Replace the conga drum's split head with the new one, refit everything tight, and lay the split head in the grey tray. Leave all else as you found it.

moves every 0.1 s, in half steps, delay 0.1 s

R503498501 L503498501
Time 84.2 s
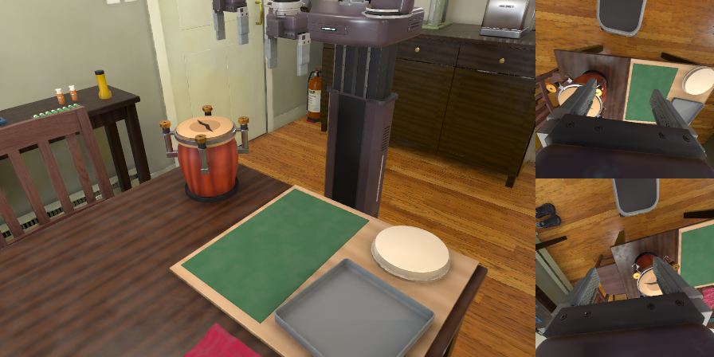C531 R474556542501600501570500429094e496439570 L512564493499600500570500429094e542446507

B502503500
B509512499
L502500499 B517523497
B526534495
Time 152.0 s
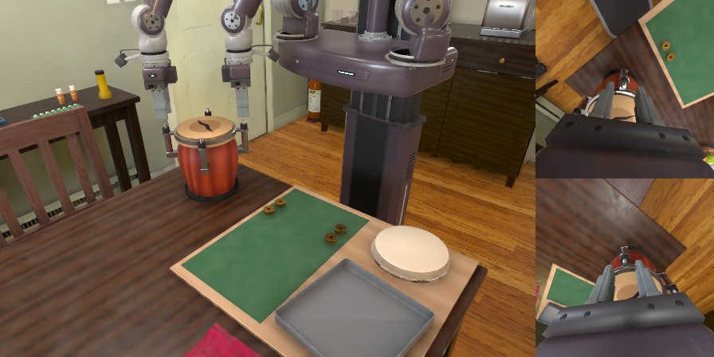C531 R432591488500600500494500600038e469479510 L482591490500600500506500400038e526480483

R502512499e500516500 L500510500e501514497
R501526497 L499524498501500502500
R502538499 L500536500
R502540499500500500500 L500540500
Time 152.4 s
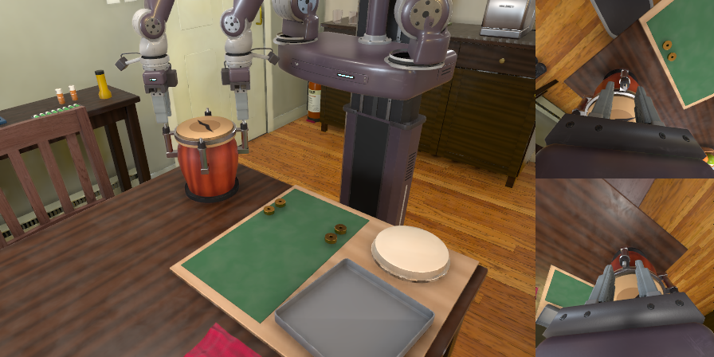C531 R432594488500600500494500600038e469482510 L482593490500600500506500400038e526483483

R503538501 L504538500
R502524499 L504524500
R504510498 L504510500
hold
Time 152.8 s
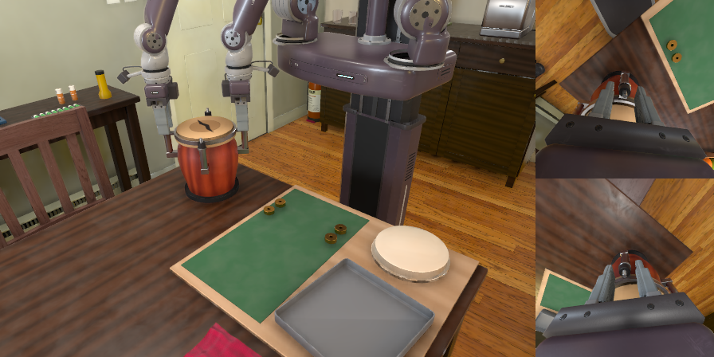C531 R431602488500600500494500600038e466487508 L482600490500600500506500400038e523488483

hold
L502498499
hold
hold
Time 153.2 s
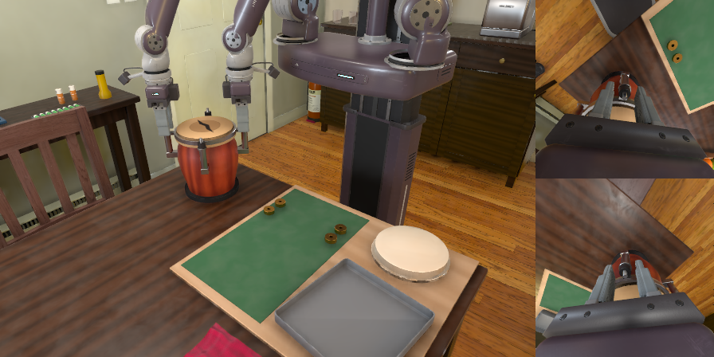C531 R432602488500600500494500600038e466488508 L482601490500600500506500400038e523488483

R503498501500500500475 L503498501500500500475
hold
hold
hold
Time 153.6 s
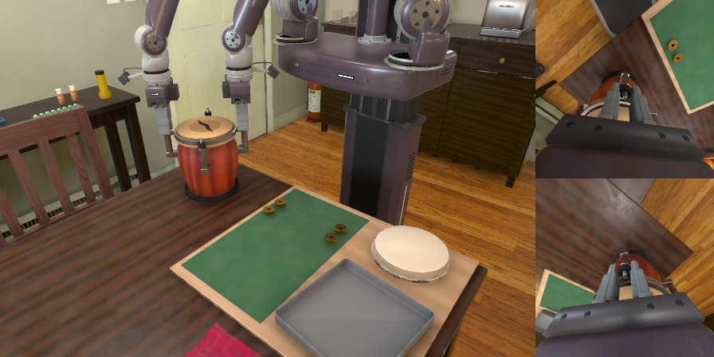C531 R431602488500600500494500600018e466488508 L482601490500600500506500400019e522488483

R502492499 L502494499
R502482499 L504484498
R503468501 L504470498
R504456500 L503456501
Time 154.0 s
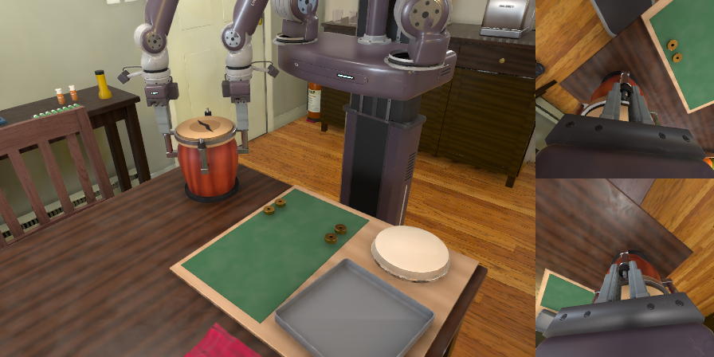C531 R431601488500600500494500600019e466487509 L482600490500600500506500400019e523487483

R511450491500510500500 L516452486500496500500
R522448477500526500500 L543454459500488500500
R545458458500546500500 L568468426502480499500
R570478440499564498500 L585484401499470498500
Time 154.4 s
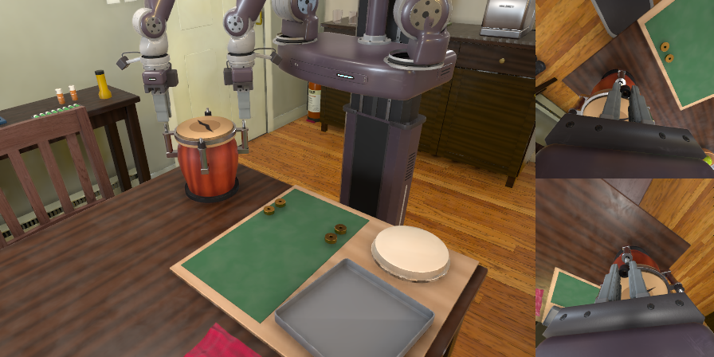C531 R433592486500600500503500600019e471480509 L485591487499600500510500400019e529479480

R588492432499576498500 L593500384499464498500
R594498431499580498500 L590508378499464498500
R599500433499580498500 L587514377499464498500
R603500436499580498500 L583520377497462497500
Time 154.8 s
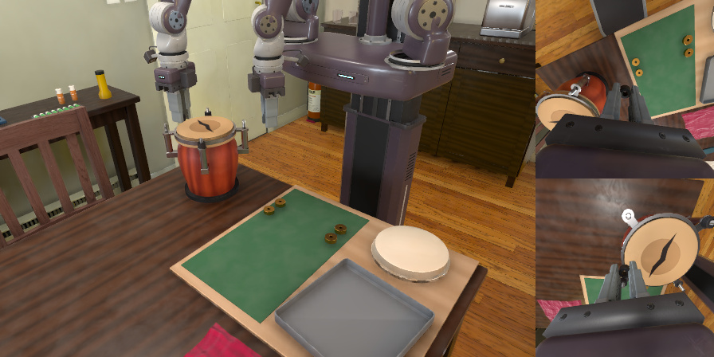C531 R449589473499600501551500586019e481477503 L502590464499600502532502405019e537473467

R608508438497580499500 L577528378497462497500
R608524438497580497500 L569538381497464499500
R602550443498580496500 L564550388497464499500
R588580452498580496500 L555564394497464499500
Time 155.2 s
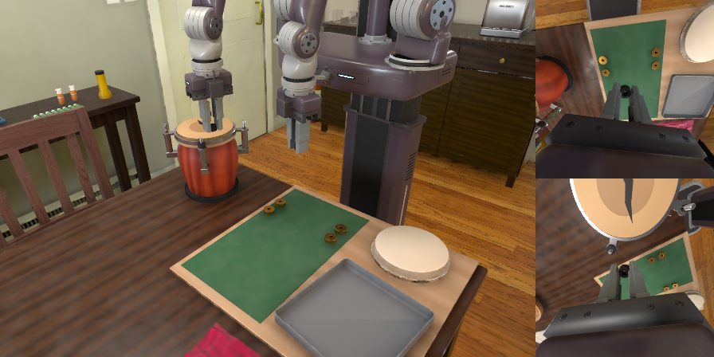C531 R470591460499600501590501544019e492477494 L518596439500600502556502417019e542475450

R573606463497580499500 L546578407497468499500
R557620470497580499500 L535594423497474499500
R546628475497580499500 L527610444496484500500
R537632481497582499500 L516622462
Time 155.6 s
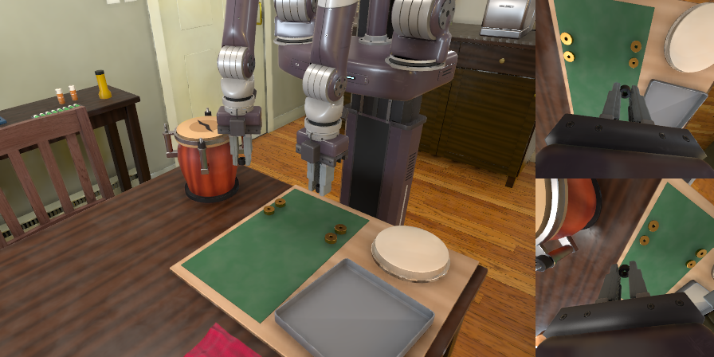C531 R485611451499600501599501488019e498492481 L527612419500600502573501432019e542488432

R530622484496572500500 L504618485498498501500
R524604485496558500500 L494602501
R517580490497538499500 L493580510498500501500
R507558497497518499500 L494556507
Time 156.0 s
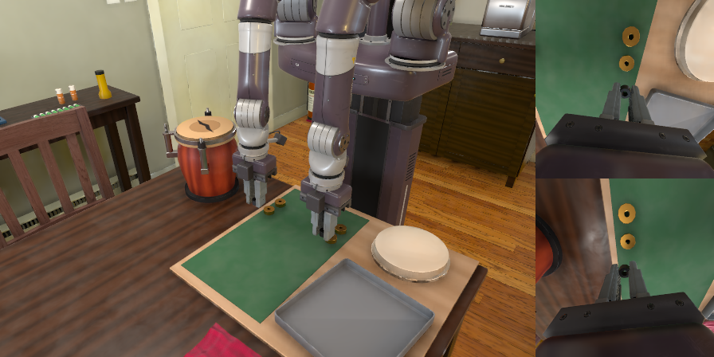C531 R492636446500600501581501441019e500514472 L528635414500600501576501435019e537510423

R501538502 L497536503
R499524503 L499522503
R500512504500500500500 L502512504
R501504502
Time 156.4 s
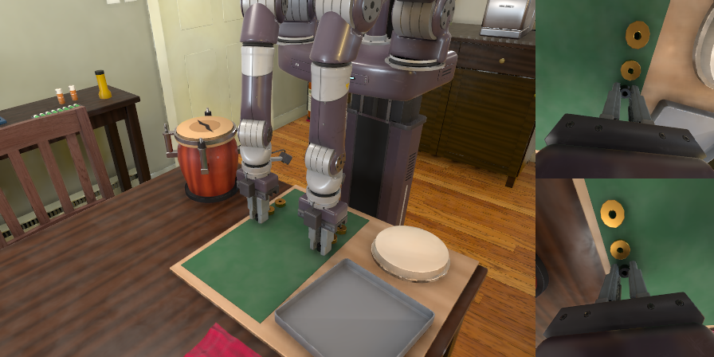C531 R493645446500600500576500435019e500522470 L528645415500600501575500434019e536519423

hold
hold
R501502502500500500520 L502504504500500500520
hold
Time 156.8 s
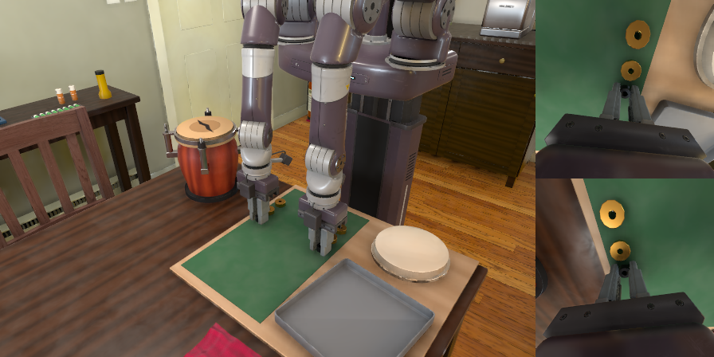C531 R493645446500600500576500435019e500523470 L528645415500600500575500434019e536519423

L501502502
hold
R501494502 L500498500
R501488502 L500492500
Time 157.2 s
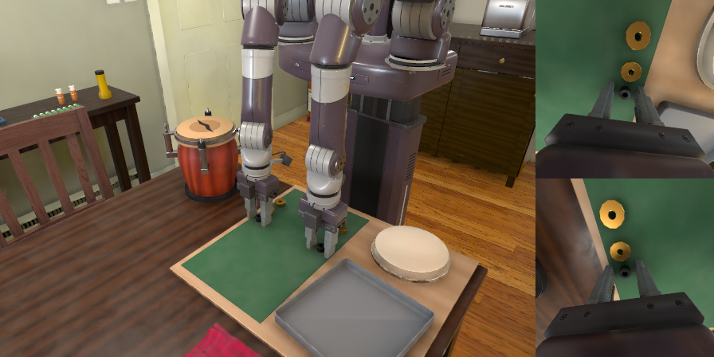C531 R493646446500600500576500435039e500523470 L528645415500600500575500434038e535519423

R500480500 L500482500
R499472503 L501472502
R496452506500496500500 L503452501
R489422514500492500500 L506426495
